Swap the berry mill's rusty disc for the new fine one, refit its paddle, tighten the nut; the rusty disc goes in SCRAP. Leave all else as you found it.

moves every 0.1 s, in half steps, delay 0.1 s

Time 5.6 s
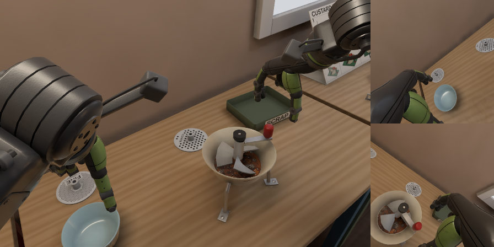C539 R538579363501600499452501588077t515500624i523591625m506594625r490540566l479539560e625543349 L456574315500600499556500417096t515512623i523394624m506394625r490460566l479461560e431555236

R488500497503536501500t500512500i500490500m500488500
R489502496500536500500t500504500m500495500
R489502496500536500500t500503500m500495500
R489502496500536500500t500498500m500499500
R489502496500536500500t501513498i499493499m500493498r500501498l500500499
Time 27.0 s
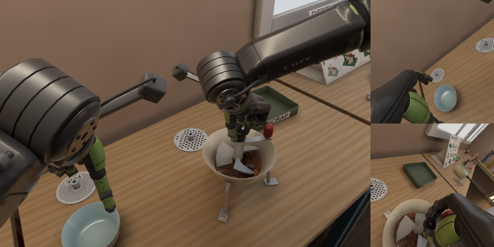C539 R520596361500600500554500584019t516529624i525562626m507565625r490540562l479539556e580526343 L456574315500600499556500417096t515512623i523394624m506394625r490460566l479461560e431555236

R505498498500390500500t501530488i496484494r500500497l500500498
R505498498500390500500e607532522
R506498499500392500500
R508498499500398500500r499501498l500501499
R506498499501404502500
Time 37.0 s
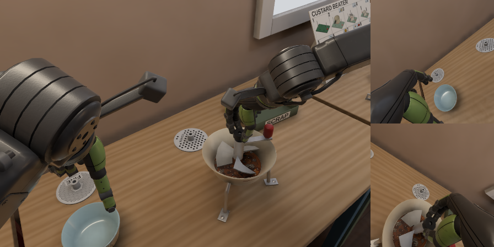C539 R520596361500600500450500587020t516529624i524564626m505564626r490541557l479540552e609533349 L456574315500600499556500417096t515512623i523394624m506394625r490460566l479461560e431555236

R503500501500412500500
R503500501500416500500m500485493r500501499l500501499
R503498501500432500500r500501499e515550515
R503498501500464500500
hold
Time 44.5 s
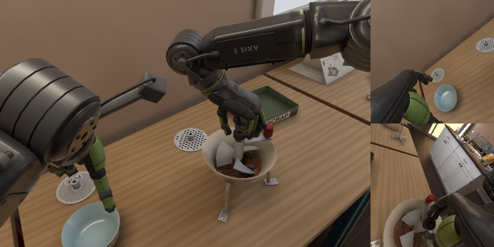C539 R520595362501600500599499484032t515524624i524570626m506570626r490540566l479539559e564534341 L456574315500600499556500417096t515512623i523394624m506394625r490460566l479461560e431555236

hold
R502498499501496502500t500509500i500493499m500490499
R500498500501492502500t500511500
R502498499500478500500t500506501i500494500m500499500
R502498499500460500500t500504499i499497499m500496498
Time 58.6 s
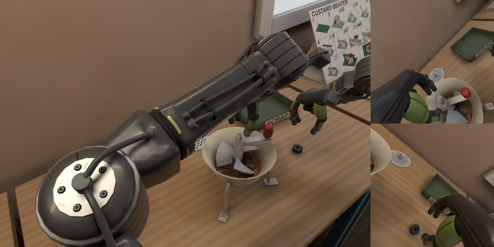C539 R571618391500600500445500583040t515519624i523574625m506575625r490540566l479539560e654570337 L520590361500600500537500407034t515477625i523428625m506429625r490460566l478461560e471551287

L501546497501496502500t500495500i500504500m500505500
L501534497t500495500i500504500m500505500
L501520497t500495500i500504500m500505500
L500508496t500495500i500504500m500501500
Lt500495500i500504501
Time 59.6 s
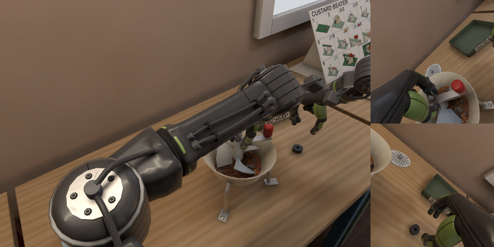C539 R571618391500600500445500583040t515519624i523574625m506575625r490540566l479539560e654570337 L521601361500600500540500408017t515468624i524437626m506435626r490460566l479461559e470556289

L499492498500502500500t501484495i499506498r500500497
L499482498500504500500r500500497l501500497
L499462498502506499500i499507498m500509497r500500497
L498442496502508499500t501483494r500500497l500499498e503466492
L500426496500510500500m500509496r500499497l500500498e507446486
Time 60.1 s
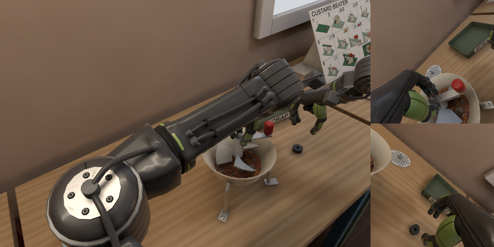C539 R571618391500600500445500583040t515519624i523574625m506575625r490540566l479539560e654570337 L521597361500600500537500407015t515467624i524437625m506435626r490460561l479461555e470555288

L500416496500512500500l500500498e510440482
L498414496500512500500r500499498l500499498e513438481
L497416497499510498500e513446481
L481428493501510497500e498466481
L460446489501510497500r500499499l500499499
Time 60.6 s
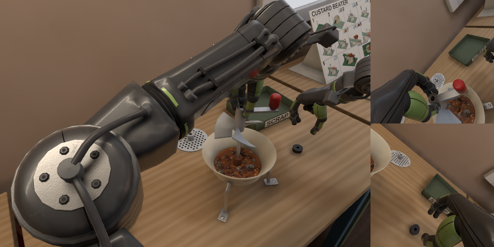C539 R571618391500600500445500583040t515519624i523574625m506575625r490540566l479539560e654569337 L521576361500600500528500404015t516466624i524437625m507435625r490459557l479460552e472540283

L430470485501510497500
L409488482501510497500
L401500479500510496500r499499499
L401506479500512496500
L405522479499512498500
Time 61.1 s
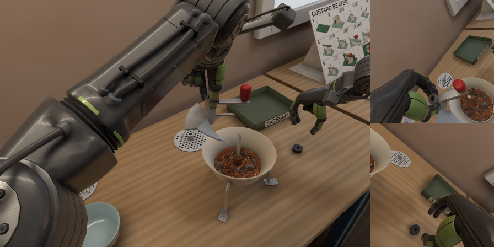C539 R571618391500600500445500583040t515519624i523574625m506575625r490540566l479539560e654569337 L501569357503600500518500402015t516466624i524437625m507435625r490458556l478459551e458542274

L413540482499510498500
L422554482498510496500
L427564484500510496500
L444576488500510496500
L461588491498510496500
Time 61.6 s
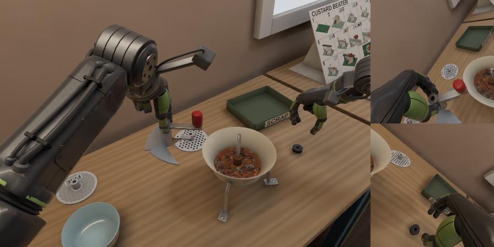C539 R571618391500600500445500583040t515519624i523574625m506575625r490540566l479539560e654570337 L478582353506600499507499400015t516466624i524437625m507435625r490458556l478459551e443555264

L473594493499510498500e479554483
L478596495499510498500e483550481
L480594494498510496500e488552488
L481588493500510496500e491552491
L487564495501508497500e495534494
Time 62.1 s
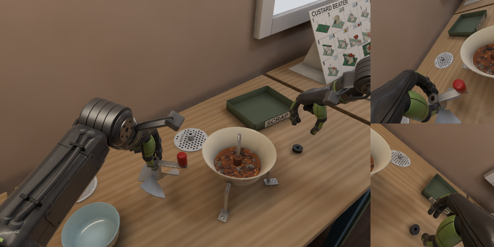C539 R571618391500600500445500583040t515519624i523574625m506575625r490540566l479539560e654569337 L470608352509600496497497400015t516466624i524437625m507435625r490458556l478459551e437570259

L496542495
L499514498
hold
hold
L498508496502502499500
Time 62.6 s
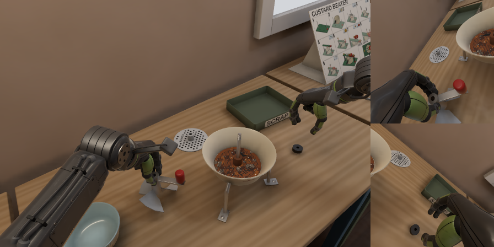C539 R571618391500600500445500583040t515519624i523574625m506575625r490540566l479539560e654570337 L469619352510599496493497400015t516466624i524437625m507435625r490458556l478459551e436576257

L499518494504502500500
L499524492504500500500
L499524494504500498500
L498520496504500498500
L499508498
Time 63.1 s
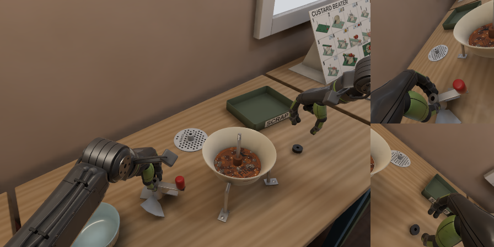C539 R571618391500600500445500583040t515519624i523574625m506575625r490540566l479539560e654570337 L469623351510599499493500400015t516466624i524437625m507435625r490458556l478459551e436579255

hold
L498506496
hold
hold
R487486491500498500500 L498506496498496501500t500492498i499504499m500504499
R473474484499494503500 L498506496498494501500t500501500i500501500m500501500
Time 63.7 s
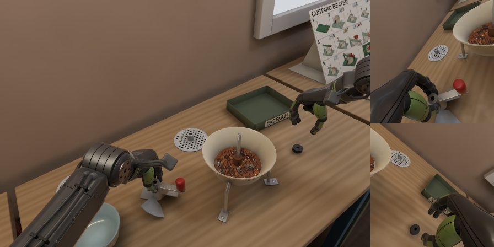C539 R571617390500600500445500583040t515519624i523574625m506575625r490540566l479539560e654570337 L469625351511599501493502400015t516466624i524437625m507436625r490458556l478459551e435580255

R455458472496490506500 L498504496t500502500i500498500m500498500
R442446463494486507500e476474520 L498500496t500504500i500496500m500496500
R433438458493484508500e470466522 L500484496500494500500t500511500i500489500m500489500r500501502l500501502
R430434457493484510500e466464522 L501464497500486500500t500512500i500489500m500490500r501503503l501503503
R432438456493484510500 L498440496500476500500t500508500i500494500m500496500r500501506l501502505
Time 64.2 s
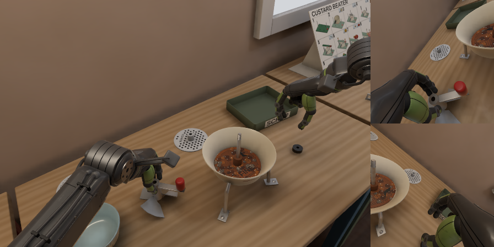C539 R558606383495600496436500577040t515519624i523574625m506575625r490540566l479539560e648564342 L469624351510599501497501400026t515472625i524432625m507430625r490458556l478459552e435579255

R429438455493484508500 L495422498500470500500r500501504
R428442456493484508500 L473432503501466497500r500500503
R425446455493484508500 L448454510500466496500r500500502l500500502
R422460454493484508500 L417478515501466493500r500500502e500486500
R421476452493484508500 L399492519503466492500r500500502l500500502e499492498
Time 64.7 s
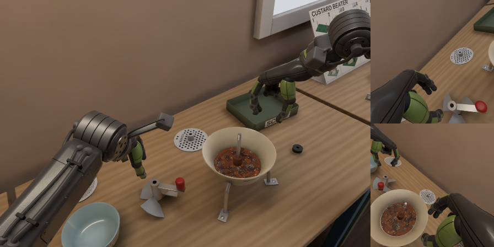C539 R536589370488598487424500565040t515519624i523574625m506575625r490540566l479539560e636555348 L460608353512599504528500404040t515480625i524426625m507426625r490460563l478461557e436571256

R430498457492484506500 L391502521504464494500r500500502
R446520467494484505500e461496515 L393510520502464495500r500500502l501500502
R469542481497484503500 L400524521504466494500
R490558492499486503500 L406540520505466496500
R499564498500486500500 L407550518505464496500
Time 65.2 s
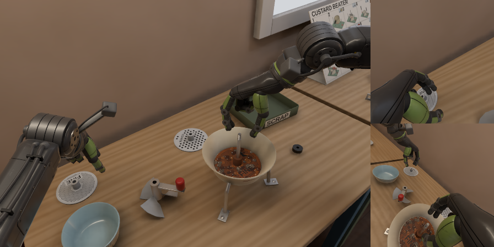C539 R521593361487597479416500554040t515519624i523574625m506575625r490540566l479539560e625552353 L434610359516598511555500417040t515480625i524426625m507426625r490460566l479461560e436572257

R500560500500486500500 L409554517505464496500
R500546500501488502500 L415558516505466498500
R502530499501492502500 L425556514505468498500
L451544509504474498500
R501500497 L476530504503482501500
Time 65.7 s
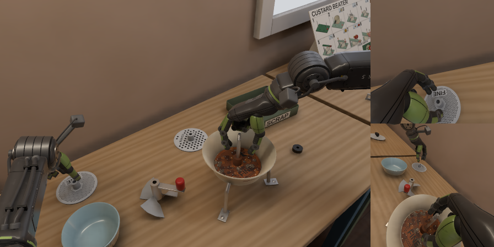C539 R521608361489597478410500544040t515519624i523574625m506575625r490540566l479539560e625559355 L408627365516597521581499441040t515480625i524426625m507426625r490460566l479461560e442579266

L494516501
L499504498
hold
hold
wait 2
L504498498
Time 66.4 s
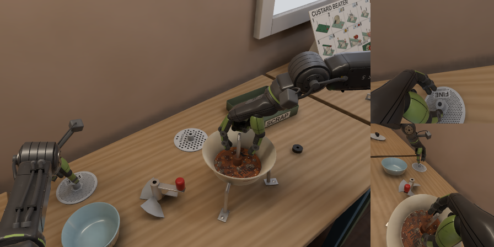C539 R521608361489597478410500544040t515519624i523574625m506575625r490540566l479539560e625560355 L406630366514596522584500446040t515480625i524426625m507426625r490460566l479461560e444581268

R501500497
L502498499
hold
hold
L501496497
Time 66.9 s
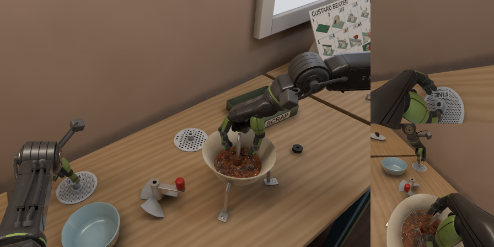C539 R521608361489597478410500544040t515519624i523574625m506575625r490540566l479539560e625560355 L406630366514596522584500446040t515480625i524426625m507426625r490460566l479461560e444581269

R501506497t500505500i500495500m501496500
R502520499
R500528500t500505500i500495500m500495500
R499530498t500504500i500495500m500495500e495504502
R501524497t500504500i500496500m500495500
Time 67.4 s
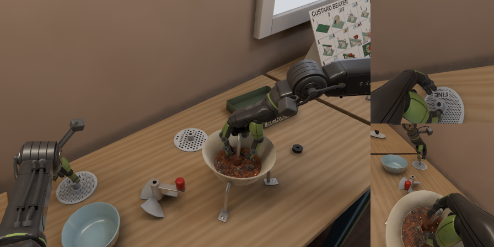C539 R521613361489597478410500544030t515524624i523569625m506570625r490540566l479539560e625561355 L406630366514596522584500446040t515480625i524426625m507426625r490460566l479461560e444581269

R501516497t500504500i500495500m500495500
R501508497t500505500i500495500m500495500
R499502498t500505500i500495500m500495500
Rt500505500i500499500m500495500
Rt500505500i500501500m500501500
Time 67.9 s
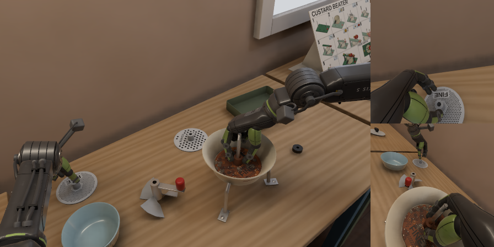C539 R521616361489597478410499544017t515530625i524562626m506562625r490540566l479539560e624562355 L406630366514596522584500446040t515480625i524426625m507426625r490460566l479461560e444581269

Rt500505498i500497499m500498499
Rt501509497i499494498m500496498r500500497l501500497
Ri499493498m500494498
R501494497500502500500t501509497r500500497 L501498497
R501488497500504500500r500500497l501500497
R501470497500510500500t501510497
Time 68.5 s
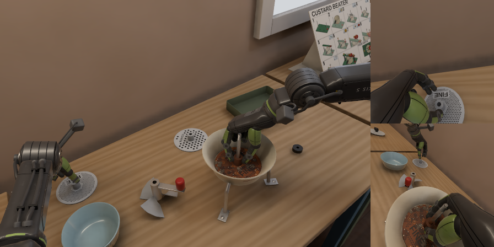C539 R521616361489597478410500544014t515532624i524561625m507562625r490540563l479539557e624562355 L406630366514596522584500446040t515480625i524426625m507426625r490460566l479461560e444581269

R501448497500516500500i499494499m499495498r500500497l500500498
R503428497500520500500i499493498r500500497l500500498
R503418497500520500500t501512497m499493498l500500498
R501416497500520500500t501513496i498492497r500501498l500501498
R501416497499520498500m500494497e494460492
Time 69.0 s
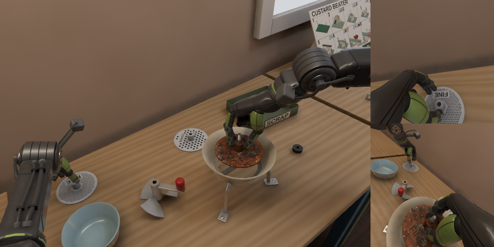C539 R521602361485597480418500557013t515533624i524561625m506561625r491540559l479539553e625556354 L406630366514596522584500446040t515480625i524426625m507426625r490460566l479461560e444581269

R506424508499520498500r499501499l500501499e495458489
R515442528502520499500r499501499l500501499e502474490
R526466554502520499500
R535486578500520500500
R540504589502520499500m500494498r500501499l500501499
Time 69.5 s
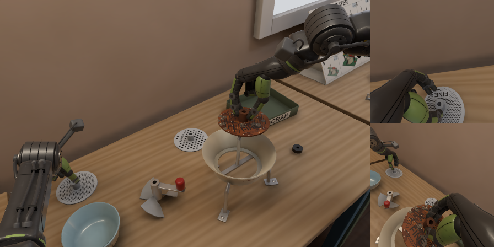C539 R524585368483597483431500572013t515533624i524561625m506561625r490541557l478541552e626549351 L406630366514596522584500446040t515480625i524426625m507426625r490460566l479461560e444581269

R540522589502522499500
R538534584502522499500
R537542582501520497500
R534544581501520497500e500514504
R534546581504520498500e494514507
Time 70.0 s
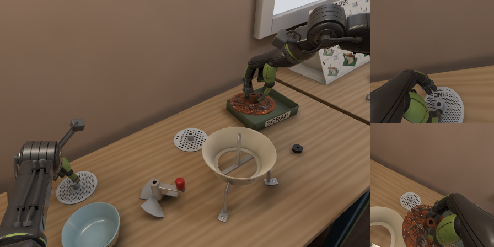C539 R535592393481597487446501584013t515533624i524561625m506561625r490542556l478542551e629554352 L406630366514596522584500446040t515480625i524426625m507426625r490460566l479461560e444581269

R536546580504520498500e494518507
R536548580502522499500e490514507
R534546581502522499500
R534544581502522499500
R536544580502520499500
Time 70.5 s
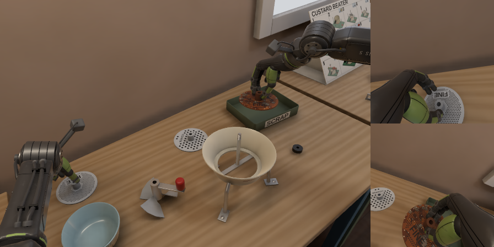C539 R544606416480598492464500593013t515533624i524561625m506561625r490542556l478542551e627558354 L406630366514597522584500446040t515480625i524426625m507426625r490460566l479461560e444581269

R535546578501520497500
R533546577501522497500
R529544570502520499500
R521538552504518498500
R510528528502514499500
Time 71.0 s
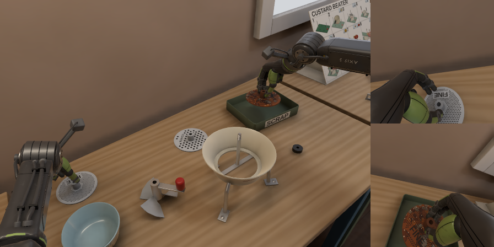C539 R554620439480598496483501599013t515533624i524561625m506561625r490542556l478542551e617565358 L406630367514597522584500446040t515480625i524426625m507426625r490460566l479461560e444581269

R504516509
R501504502503502501500
hold
hold
hold
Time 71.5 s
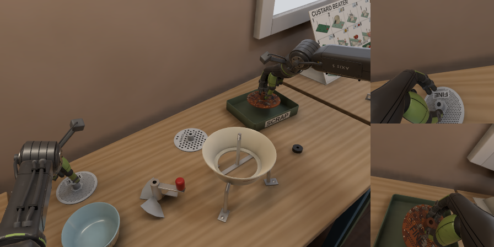C539 R556625443480598498489500599013t515533624i524561625m506561625r490542556l478542551e614567359 L406630366514597522584500446040t515480625i524426625m507426625r490460566l479461560e444581268

hold
R500494496
R498494495
hold
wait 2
R497506499504500498500
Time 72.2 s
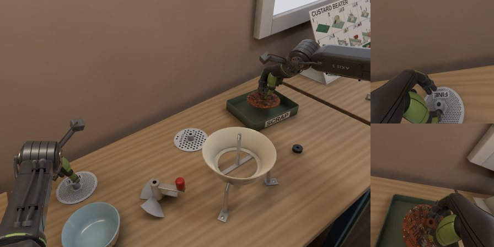C539 R556625443480598498489500599013t515533624i524561625m506561625r490542556l478542551e614567359 L406630367514597522584500446040t515480625i524426625m507426625r490460566l479461560e444581269

R496518502505500498500
R496536502505500498500
R499546503505500498500
R500544500
R499532498
